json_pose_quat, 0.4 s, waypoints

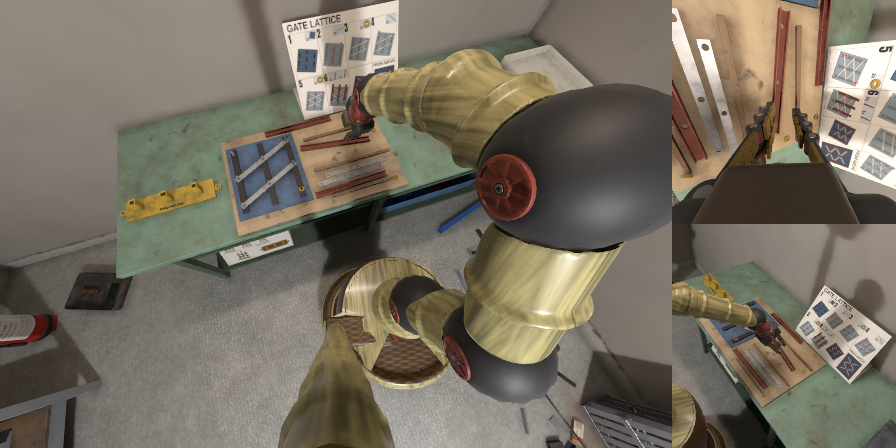R 596 110 120, 49 10 -87, 84 24 50, 27. Base. Camera 30 189 714, 36 -2 -93, -6 -100 0
{"arm": {"position": [0.596, 0.110, 0.120], "rotation": [0.169, 0.586, 0.768, 0.194], "gripper": 0.027}, "base": [0.000, 0.000, 0.000]}

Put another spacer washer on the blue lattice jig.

{"arm": {"position": [0.677, 0.017, 0.102], "rotation": [0.078, 0.673, 0.733, 0.069]}}
